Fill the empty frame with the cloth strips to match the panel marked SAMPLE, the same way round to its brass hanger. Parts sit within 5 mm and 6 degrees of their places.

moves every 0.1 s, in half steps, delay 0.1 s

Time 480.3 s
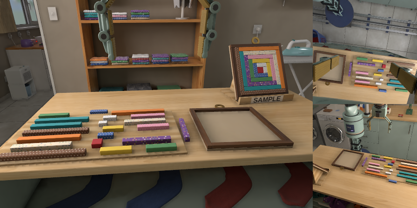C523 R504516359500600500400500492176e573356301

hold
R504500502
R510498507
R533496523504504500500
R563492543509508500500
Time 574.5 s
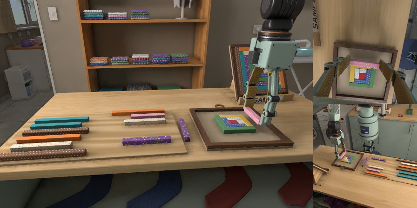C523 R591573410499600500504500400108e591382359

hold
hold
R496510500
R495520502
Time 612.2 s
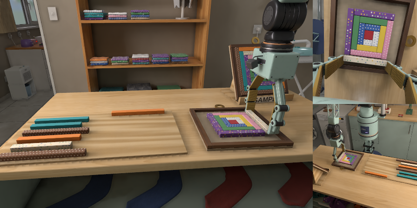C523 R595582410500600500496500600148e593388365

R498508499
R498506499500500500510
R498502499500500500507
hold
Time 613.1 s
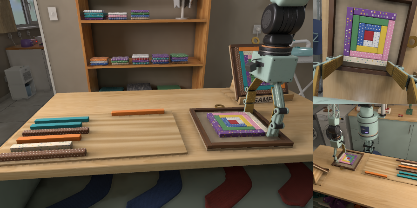C523 R595583410500600500496500600155e593389365

R492464498500498500500
R479460496500494500520
R442464491500484500500
R407472485500476500500
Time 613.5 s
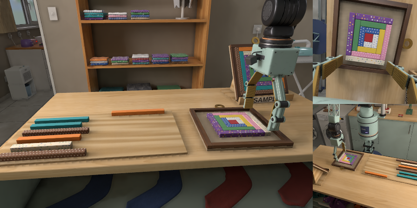C523 R591575410500600500493500600155e589382360

R380484480498470499500
R373490477498466499500
R370496477499466502500
R370498477498466504500
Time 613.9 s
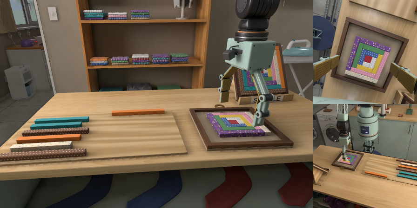C523 R566572405502600501470500595175e569380356

R370500477498466504500
R370502477498466504500
R371502476498466504500
R371500476498466504500
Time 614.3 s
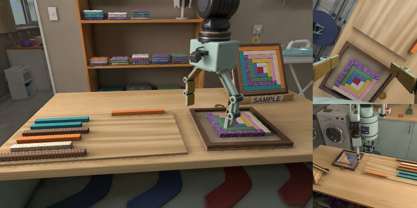C523 R538572400502600500447501585175e550381352

R369500477500466504500
R369500477500466504500
R370502477498466504500
R370502477498466504500
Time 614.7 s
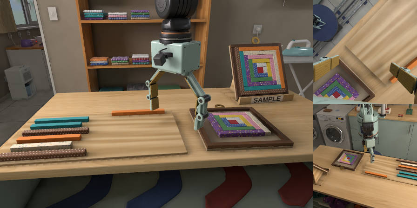C523 R511572395502600501427501569175e531383346

R369502477497466505500
R369500477499468506500
R369500479500468504500
R369502477500466504500
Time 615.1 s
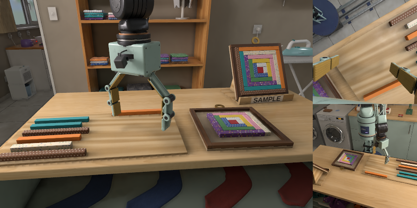C523 R483572390502600500413501549175e514387339

R369502477498466504500
R370500477500466504500
R369504479500466504500
R370508477500466504500
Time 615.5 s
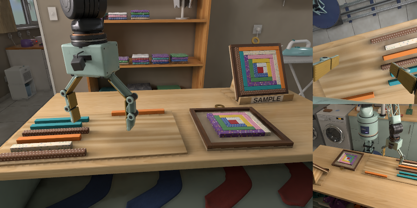C523 R455572385502600500403502524175e499393333

R370512477500466504500
R375518477499468506500
R390524483499472506500
R412524487500478504500
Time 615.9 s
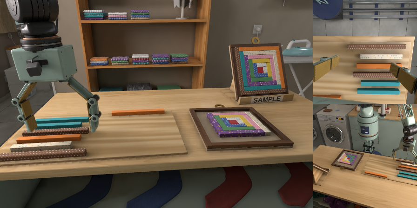C523 R428574380502600500400502500175e484404328

R446520491500486504500
R477514497
R495508502
hold
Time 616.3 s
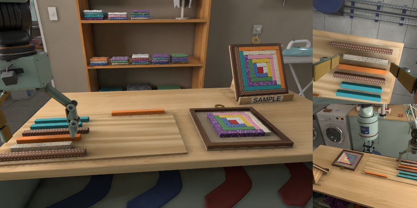C523 R418578379502600500400502491175e480409327

hold
hold
R500508500
R501518498
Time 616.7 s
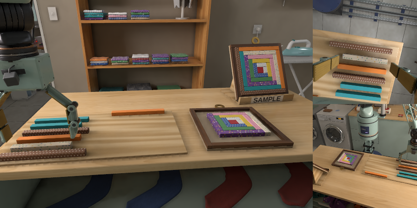C523 R418578379500600500400500491175e480408327

R501526498
R500526500
R500520500
R500516500
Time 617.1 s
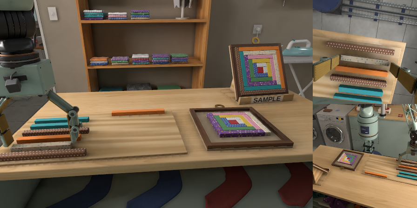C523 R418583379500600500400500492175e479412329

hold
R500504500502500501485
hold
hold
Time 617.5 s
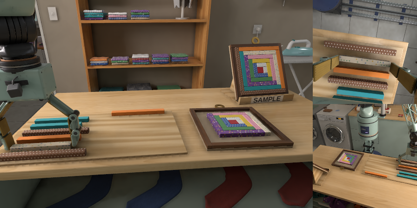C523 R418585379500600500400500492173e478412329

hold
R500500500
R500488500
R502474501500500500490
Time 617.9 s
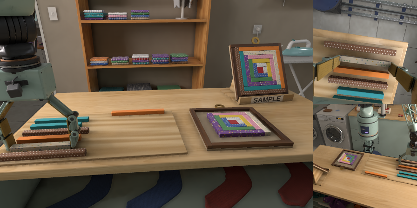C523 R418585379500600500400500492168e479411328

R508460502
R521456508
R555458521498500499500
R589468533
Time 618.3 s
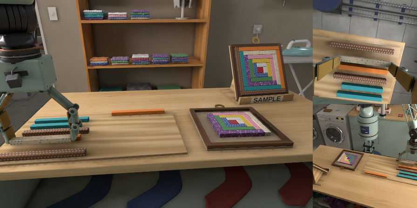C523 R421576380500600501400500491168e484404328

R611482542
R622488543
R623494544499502497500
R623498544
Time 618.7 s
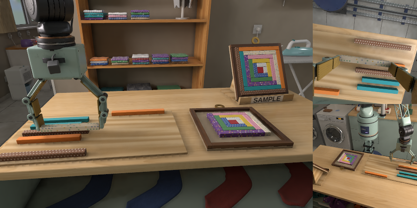C523 R445572389498600500400498492168e500395336

R623500544
R623502544500502496500
R622502543
R623500544
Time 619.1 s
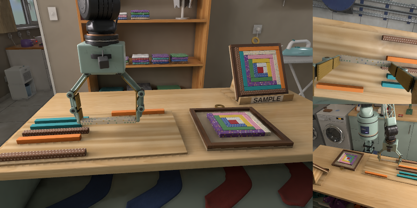C523 R472573398498600500400498493168e515391344

R623498544500502496500
R623500544
R621502545
R622502546
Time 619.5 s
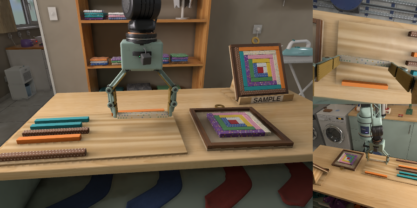C523 R498572407499600500400499493168e531389352

R622500546
R623500544502502496500
R623500544
R623500544
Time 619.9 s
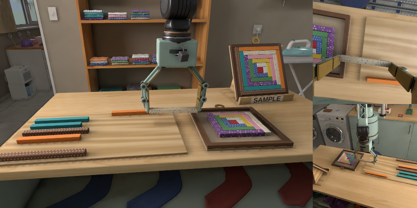C523 R525573417499600500400499494168e549388358

R623502544499502497500
R623504544
R622510546502502496500
R619514544
